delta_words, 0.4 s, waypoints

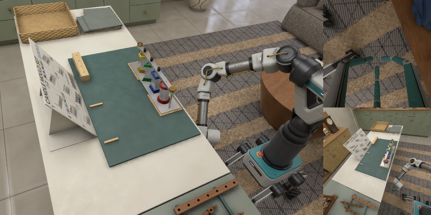R 405 1368 816, 2 100 1, -84 1 54, 30, tips 0 -21 200, 19 11 199, -18 10 199. Base. Camera 1664, 7 73 68, 99 -10 0

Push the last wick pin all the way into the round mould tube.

R left 4 down 101 near 2 tipleft 1 open 1t500500500i500500500m500500500 B500500500
